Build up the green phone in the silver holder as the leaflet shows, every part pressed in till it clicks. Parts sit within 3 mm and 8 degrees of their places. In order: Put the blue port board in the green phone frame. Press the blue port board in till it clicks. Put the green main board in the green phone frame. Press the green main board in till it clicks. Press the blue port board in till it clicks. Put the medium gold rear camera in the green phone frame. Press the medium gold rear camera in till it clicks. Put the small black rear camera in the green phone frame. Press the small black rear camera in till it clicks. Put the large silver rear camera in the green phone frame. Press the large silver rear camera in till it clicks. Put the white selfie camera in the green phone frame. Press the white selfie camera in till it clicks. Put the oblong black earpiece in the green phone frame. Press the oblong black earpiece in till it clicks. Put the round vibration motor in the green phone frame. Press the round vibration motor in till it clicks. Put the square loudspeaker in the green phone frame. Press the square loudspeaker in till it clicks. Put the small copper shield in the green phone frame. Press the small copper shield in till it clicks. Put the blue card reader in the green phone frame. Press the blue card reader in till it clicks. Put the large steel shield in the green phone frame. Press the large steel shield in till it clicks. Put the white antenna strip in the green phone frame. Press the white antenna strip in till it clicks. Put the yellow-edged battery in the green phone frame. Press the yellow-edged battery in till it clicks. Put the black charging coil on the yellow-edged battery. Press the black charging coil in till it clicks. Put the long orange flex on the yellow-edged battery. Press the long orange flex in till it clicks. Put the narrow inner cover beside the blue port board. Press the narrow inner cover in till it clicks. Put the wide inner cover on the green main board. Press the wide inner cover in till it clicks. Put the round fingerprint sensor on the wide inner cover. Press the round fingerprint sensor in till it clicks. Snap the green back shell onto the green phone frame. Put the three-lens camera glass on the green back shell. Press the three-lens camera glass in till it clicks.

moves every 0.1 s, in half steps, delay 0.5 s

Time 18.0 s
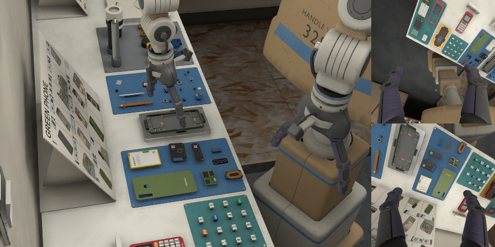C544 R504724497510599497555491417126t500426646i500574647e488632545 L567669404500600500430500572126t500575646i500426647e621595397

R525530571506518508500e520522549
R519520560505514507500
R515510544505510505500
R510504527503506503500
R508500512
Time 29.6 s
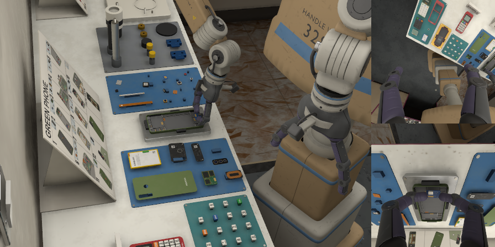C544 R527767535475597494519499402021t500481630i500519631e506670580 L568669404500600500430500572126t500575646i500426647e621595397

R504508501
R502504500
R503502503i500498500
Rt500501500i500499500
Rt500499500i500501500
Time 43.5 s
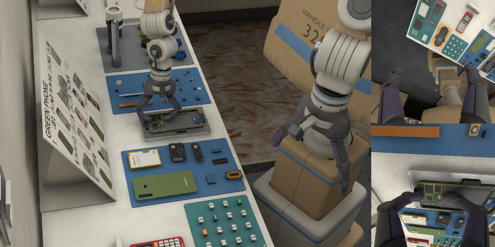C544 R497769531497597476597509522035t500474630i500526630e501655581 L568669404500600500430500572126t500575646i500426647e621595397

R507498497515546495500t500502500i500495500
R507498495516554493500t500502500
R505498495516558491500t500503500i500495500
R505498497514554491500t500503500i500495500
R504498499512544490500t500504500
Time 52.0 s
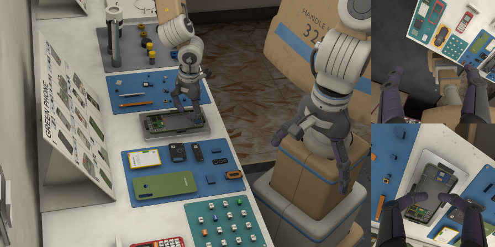C544 R520765534499600500560500420018t500483630i500517630e499661574 L568669405500600500430500572126t500575646i500426647e621595397

hold
hold
hold
R500510500500490500500
R500522500500480500500
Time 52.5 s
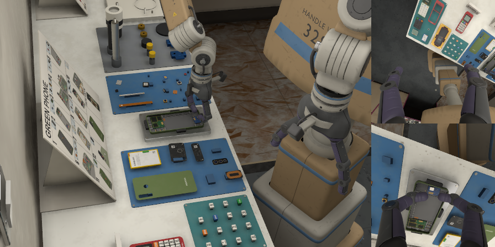C544 R527766536500600500549500413018t500483630i500517630e500664574 L568669404500600500430500572126t500575646i500426647e621595397

R502520500500484500500
R502510500
hold
hold
R502500500500504502500i500501501
R502500500500510502500t500500501
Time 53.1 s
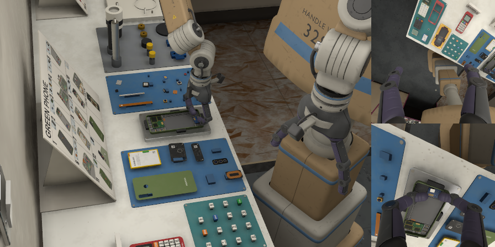C544 R526769536500600500556500417018t500483630i500517630e500665573 L568669404500600500430500572126t500575646i500426647e621595397

R502498498500514500500
R502498498500514500500
R502500498500510500500i500501501
hold
hold
Rt500499501
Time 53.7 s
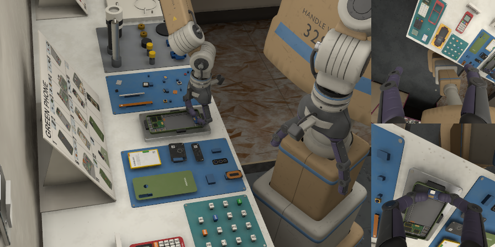C544 R526770536500600500555500416017t500483629i500517630e500666573 L568669404500600500430500572126t500575646i500426647e621595397

hold
hold
R502500500500502500500i500501502
R502500500500504500500
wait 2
R502496500
R502490500
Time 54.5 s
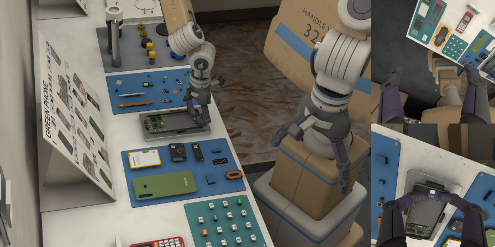C544 R526770536500600500549500413018t500483630i500517630e500666573 L568669404500600500430500572126t500575646i500426647e621595397

R502488500
R502484502502500502500t500495499i500506499
R492474510511500507500t500485501i500517502
R479462520520498511500t500482508i500524513
R472464523524496513500t500481514
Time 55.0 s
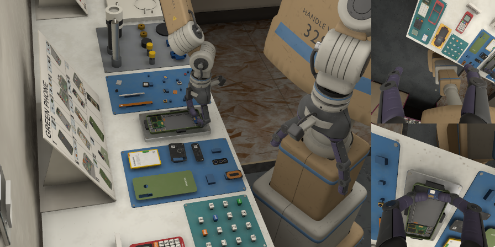C544 R526770536500600500547500412018t500482630i500517631e500666573 L568669404500600500430500572126t500575646i500426647e621595397

R473472521522498513500i500512509e481502449
R480482514516498510500
R490488508i500501501
R497494503505500503500
Rt500498500
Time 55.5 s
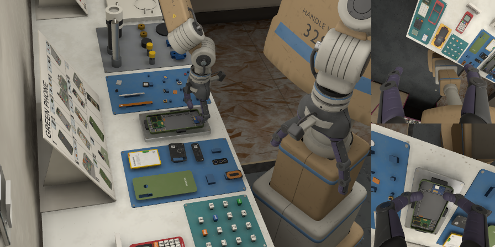C544 R524765538496600506548507412045t500470633i500531636e499665571 L568669404500600500430500572126t500575646i500426647e621595397

R502498500
R504498501500500500500t500499500
hold
hold
hold
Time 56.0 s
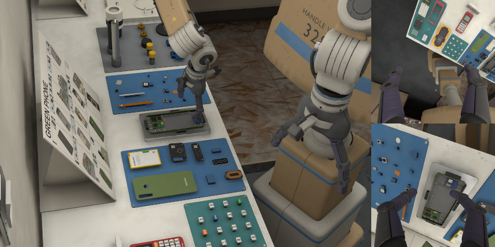C544 R519760542490598518548520415069t500458645i500543645e496665563 L568669404500600500430500572126t500575646i500426647e621595397

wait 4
R511506505
R520516511
R518516510
R509510504
R502504500
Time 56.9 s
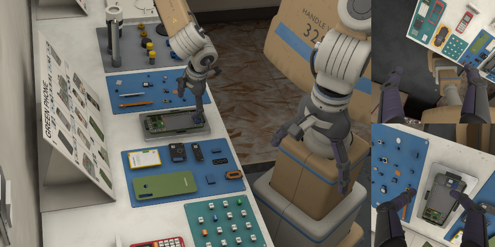C544 R519761542489598518548521415070t500456645i500543645e496666563 L568669404500600500430500572126t500575646i500426647e621595397

R500502500
R500506502
R500510502
R500514502
R499516504i500503502
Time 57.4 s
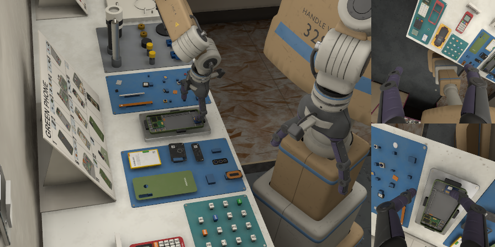C544 R522764543490598518548521415069t500456645i500542645e497668563 L568669404500600500430500572126t500575646i500426647e621595397

R499518506i500505503
R498518508i500506504
Ri500508505
R496516509i500510505
Ri500511505
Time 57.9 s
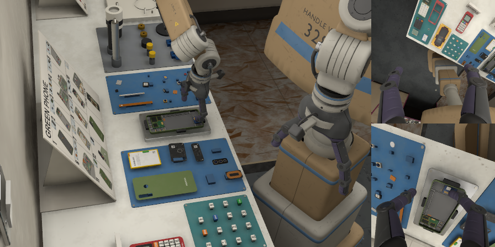C544 R522765542490598517548519415066t500456645i500539643e497668564 L568669404500600500430500572126t500575646i500426647e621595397

Ri500512505
R496516509i500513505
R496508509i500515505
R496500509i500516505
R498490508i500516504
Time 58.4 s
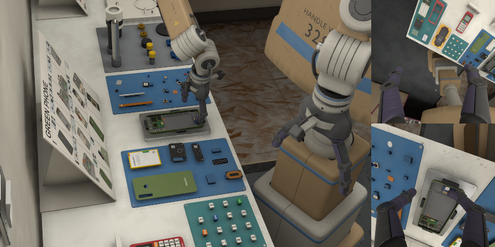C544 R523765542491598516548518414065t500456645i500538643e498667566 L568669404500600500430500572126t500575646i500426647e621595397

R497482505t500503497i500502495
R487484511500506500500t500509492i500492487
R472490523495512497500t500512486i500491493
R456502539489518493500t500510488i500487488
R442508547485522493500t500506493i500488492
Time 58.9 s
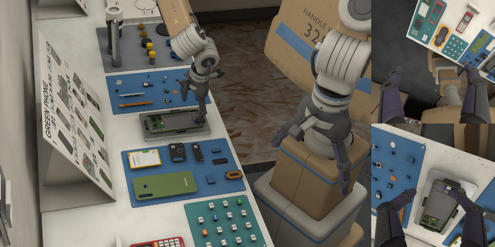C544 R522764543491598516548519414069t500456645i500542647e497667566 L568669404500600500430500572126t500575646i500426647e621595397

R440508546483522494500i500489493
R444506541482520496500i500491497
R456506531484514497500t500503500i500487499
R470506524488510497500t500505500
R482506516494508499500t500506500i500495500
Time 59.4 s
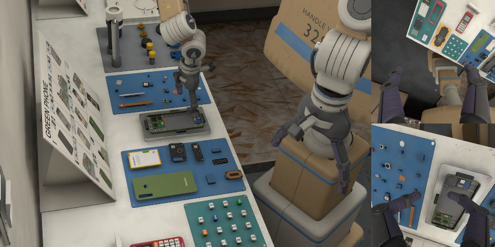C544 R515763549495599513540514409048t500470631i500534636e499659576 L568669405500600500430500572126t500575646i500426647e621595397

R492506508t500512500i500496500
R499508504498502502500t500506497i500491495
R502508500t500501500i500498500
R504506501500500500500t500501500
R502504500t500502501
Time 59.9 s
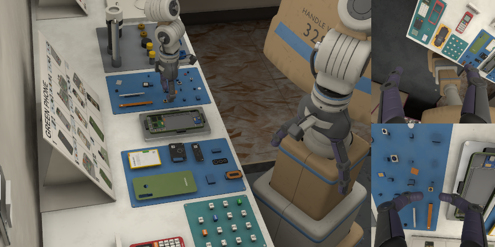C544 R503765558500600501527501404026t500474630i500517631e505649588 L568669404500600500430500572126t500575646i500426647e621595396

R502502500t500501500i500499500
Rt500510494i500485491
Rt500502500i500501500
Ri500504502
hold
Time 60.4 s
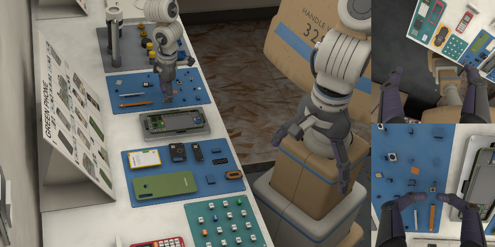C544 R502768558500600500526500403016t500481630i500513630e505650588 L568669404500600500430500572126t500575646i500426647e621595397

hold
R504506499
R504516499
R504518501
R502516500
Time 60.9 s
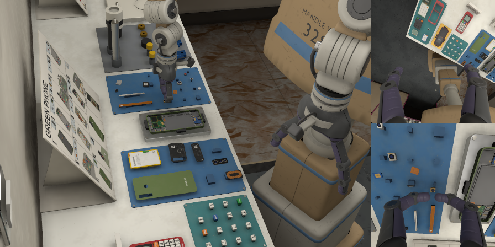C544 R502768558500600500526500403010t500486629i500512629e504651588 L568669404500600500430500572126t500575646i500426647e621595397

R502508500
R502504498
hold
hold
hold
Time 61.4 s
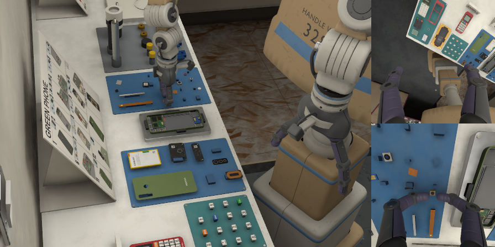C544 R502772558500600500526500403013t500485630i500514631e504653587 L568669404500600500430500572126t500575646i500426647e621595397

Rt500505500i500495500
hold
Rt500505500i500495500
Rt500503500i500495500
Rt500500499i500497498
R502498500t500502498i500494496
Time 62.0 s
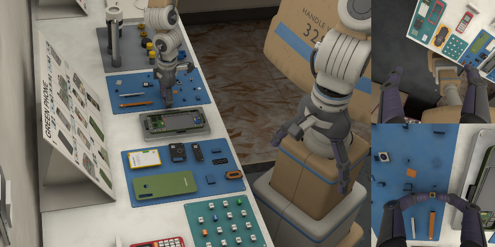C544 R502773558500600500526500403013t500485630i500514631e504654586 L568669404500600500430500572126t500575646i500426647e621595397

Ri500495496
Rt500504498i500494497
hold
hold
R502490500
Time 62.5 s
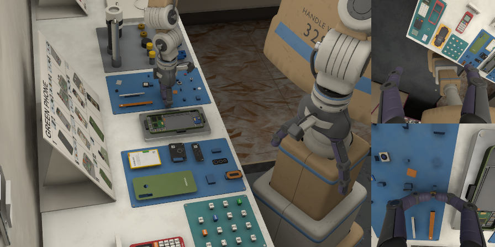C544 R502773558500600500526500403005t500488630i500510631e504654586 L568669404500600500430500572126t500575646i500426647e621595397

R502480500
R502468498
R502460498500498500500
R501466488500486500500
R499478475500468500500
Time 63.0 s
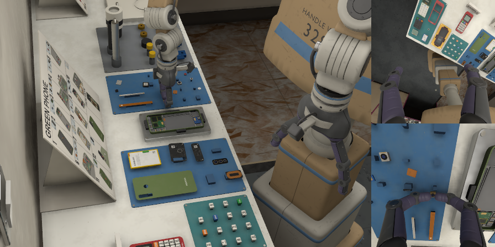C544 R502773558500600500526500403005t500489630i500510631e504654586 L568669404500600500430500572126t500575646i500426647e621595397

R499486459502450500500
R499486451502436502500
R499486442502428502500
R499490440502424500500
R497492438502424502500e476520454
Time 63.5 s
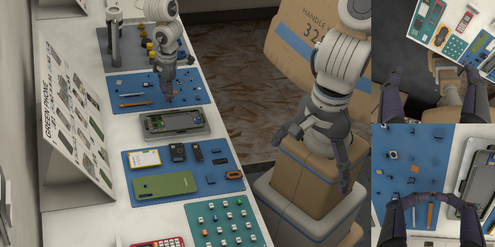C544 R502766557500600500532500405005t500488630i500510631e505649589 L568669404500600500430500572126t500575646i500426647e621595397

R497496438502424502500
R497498438502424502500
R497502442500426502500
R497504448500432502500
R500506455500440502500
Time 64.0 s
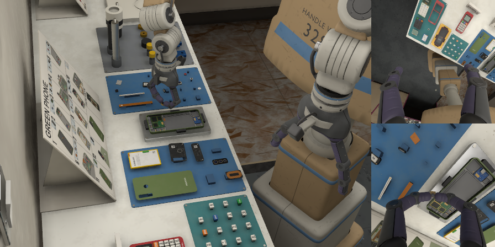C544 R501763543499600501580501441005t500488630i500510631e501653582 L568669404500600500430500572126t500575646i500426647e621595397

R502504466500454502500
R500502473500468502500
R500502484500480500500
R502502492500490500500
R502500498
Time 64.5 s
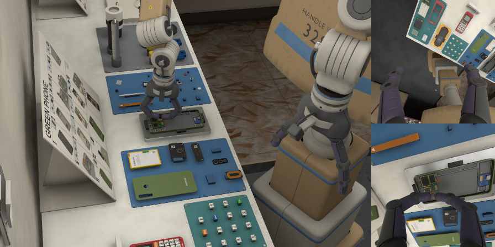C544 R499764528497600500600503502005t500488630i500510631e496658571 L568669404500600500430500572126t500575646i500426647e621595397

hold
R502496498500500500500
hold
hold
hold
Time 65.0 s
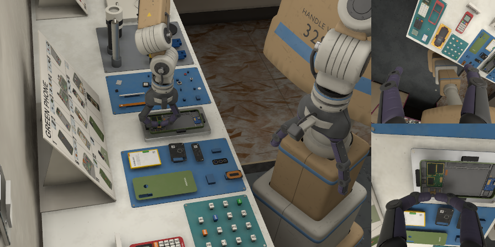C544 R499766523497600499597503524005t500488630i500510631e495661565 L568669404500600500430500572126t500575646i500426647e621595397

hold
R503506503t500506496i500491495
R503512503t500509494i500486492
R502512500t500510493i500485491
R502508500
R502506500
R504504501
R504504501
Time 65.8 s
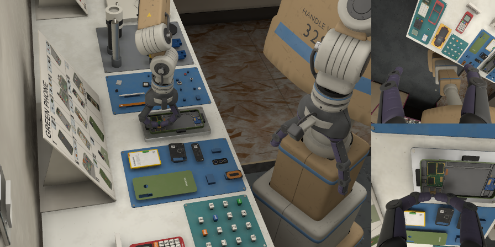C544 R499766523497600499597503524005t500488630i500510631e495661565 L568669404500600500430500572126t500575646i500426647e621595397

R502506500
R502510500
R504512501
hold
hold
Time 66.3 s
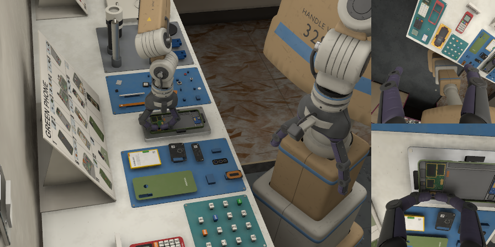C544 R499769523497600499597503524005t500489630i500510631e495663564 L568669404500600500430500572126t500575646i500426647e621595397

hold
R502502502
R502496502
R502494500
R502492500
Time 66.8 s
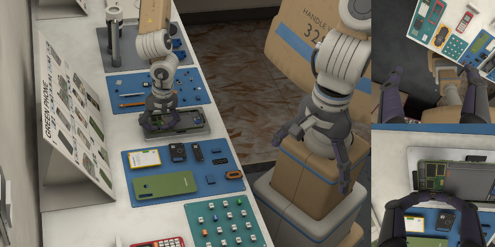C544 R499770523497600499597504524006t500488629i500510629e495663564 L568669404500600500430500572126t500575646i500426647e621595397

hold
R504494501t500510494i500484490
hold
hold
R502494500t500509495i500486491
R502490500t500508496i500488493
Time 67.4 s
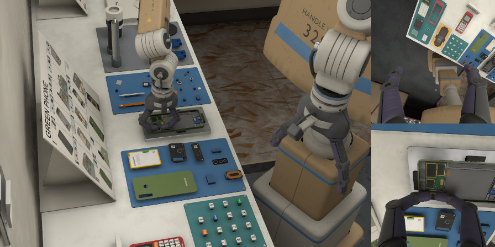C544 R499770523497600499597503524005t500489629i500510631e495663564 L567669405500600500430500572126t500575646i500426647e621595397

R502486498t500507496i500489494e495490495
R502484498500502502500t500506496i500491494
R502488498500514502500i500492495
R504492501500530500500t500505497
R504496501500548498500i500493496
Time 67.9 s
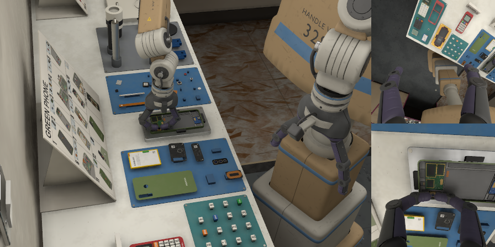C544 R499769523497600499597503524005t500488630i500510631e495663564 L568669404500600500430500572126t500575646i500426647e621595397

R502496500500562498500
R502496498500570500500t500504497
R502496498500572500500
R502496500500576500500
R502496500500576498500i500494497
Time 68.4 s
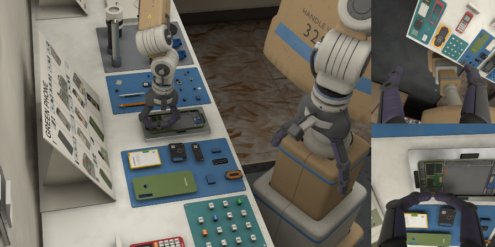C544 R499767523496600499599504514005t500488630i500510631e495661565 L568669404500600500430500572126t500575646i500426647e621595397

R502498500500574498500
R502496500500576500500
R502496500500574500500e498500498
R502496500500576500500
R500496498500576500500
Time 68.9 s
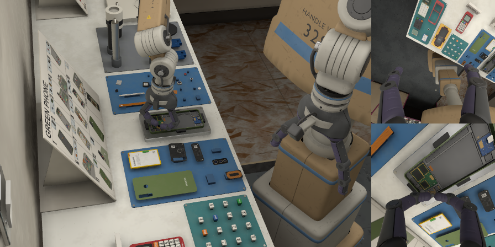C544 R499766523497600501589503454005t500488630i500510631e495663564 L568669404500600500430500572126t500575646i500426647e621595397

R502496500498576500500
R502496500498574500500
R502496500500574502500
R502496500500574500500
R502496498500576500500
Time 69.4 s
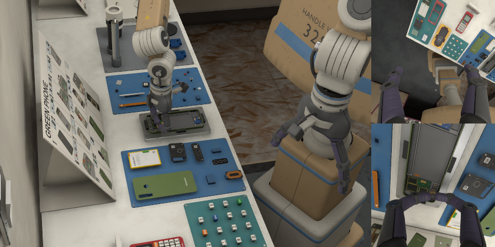C544 R499766523499600502541502409005t500488630i500510631e495663564 L568669404500600500430500572126t500575646i500426647e621595397

R502496500500576500500
R504496501500576502500e500500502
R502496500498574502500
R502496500498574502500
R502496500500566500500
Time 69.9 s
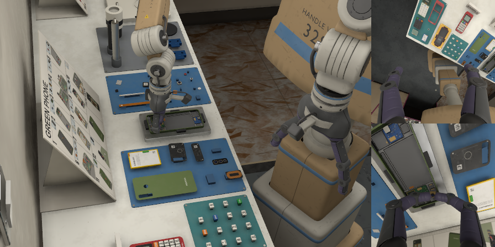C544 R499766523501600502475502403005t500488630i500510631e496665566 L568669404500600500430500572126t500575646i500426647e621595397

R504496501500558500500
R502496498500544500500
R502498500500532500500
R502498500500520502500
R504496501500512502500
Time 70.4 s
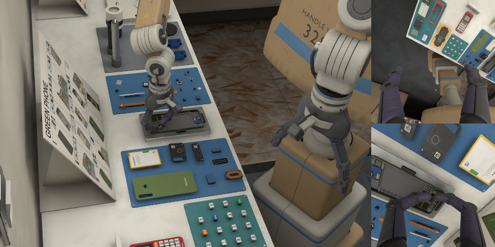C544 R498766523501600500420501440005t500488630i500510631e497665567 L568669404500600500430500572126t500575646i500426647e621595397

hold
hold
hold
hold
hold
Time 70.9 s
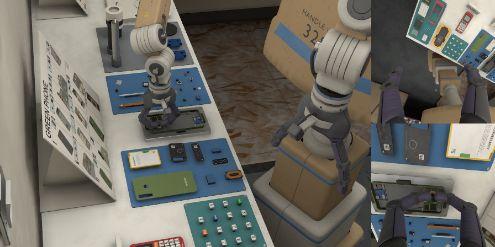C544 R498766523501600500404501474005t500488630i500510631e498666568 L568669404500600500430500572126t500575646i500426647e621595397

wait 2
R502506498t500506496i500490494
R500512498t500509494i500486491
R502514500t500510494i500484490
R502510500500502500500
R502506500
R502502500
R504504501t500511493
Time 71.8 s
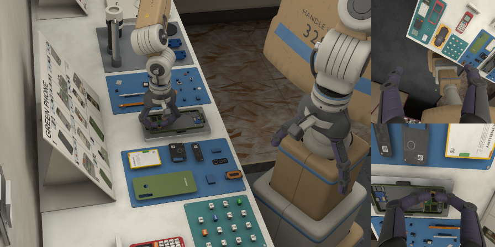C544 R499767523500600500403500476005t500488630i500510631e498666568 L568669404500600500430500572126t500575646i500426647e621595397

R504508501
R504510501
R504514501
hold
hold
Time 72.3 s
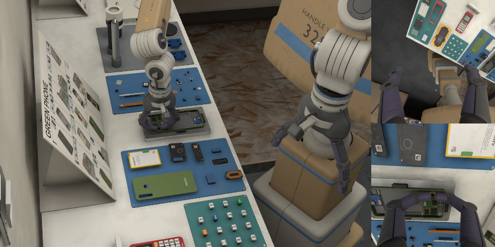C544 R498769523500600500403500476005t500488630i500510631e498668567 L568669404500600500430500572126t500575646i500426647e621595397

hold
R502506500
R502500500
R502496500
R504494501
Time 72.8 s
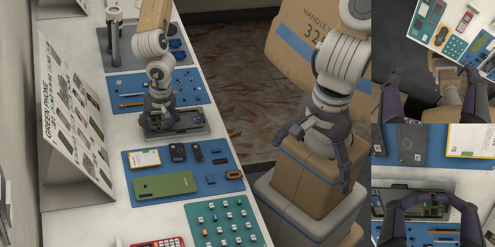C544 R498770522499600500403499476006t500488630i500510629e498668567 L568669404500600500430500572126t500575646i500426647e621595397

hold
R504496501
hold
hold
R502494500
R502490500
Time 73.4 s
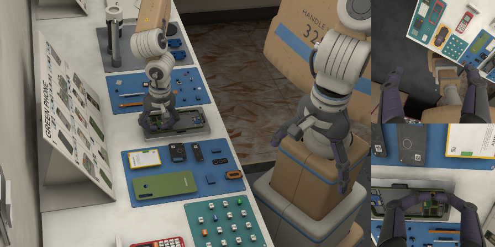C544 R498769522500600500403500476005t500488630i500510630e498668567 L567669404500600500430500572126t500575646i500426647e621595397

R502486500
R502484500500498500500
R508486502500488500500
R515490507500474500500
R522494513500460500500
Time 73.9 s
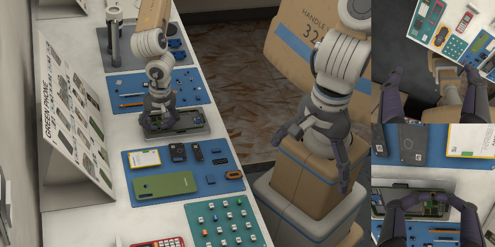C544 R499769523500600500403500476005t500489630i500510631e498668567 L568669404500600500430500572126t500575646i500426647e621595397

R527496516500452500500
R531498519500446500500e501492506
R531500519500442500500
R527504518500444500500
R527506516500450500500
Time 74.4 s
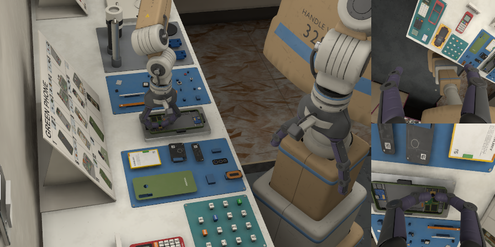C544 R500767523500600500405500468005t500489630i500510631e498666568 L568669404500600500430500572126t500575646i500426647e621595397

R522504513500462500500
R516504510500472500500
R509506504
R504506501500496500500
R502504500t500510494i500483489
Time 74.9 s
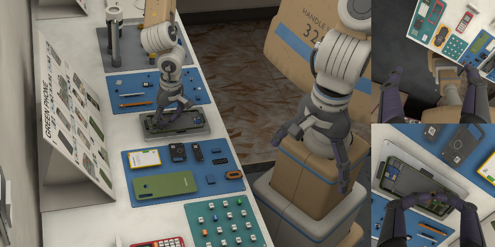C544 R506767528501600500431501428005t500489630i500510631e499665571 L568669404500600500430500572126t500575646i500426647e621595397

R502502500500500502500t500507495i500487492
Rt500503499i500495498
Rt500499500i500501500
Rt500497500i500503500
Rt500496500i500504500
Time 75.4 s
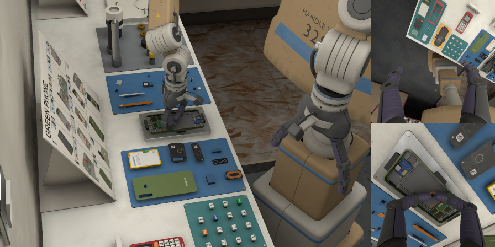C544 R509769530501600500448501415005t500489630i500510631e499666572 L568669404500600500430500572126t500575646i500426647e621595397

Ri500504500
hold
hold
hold
hold
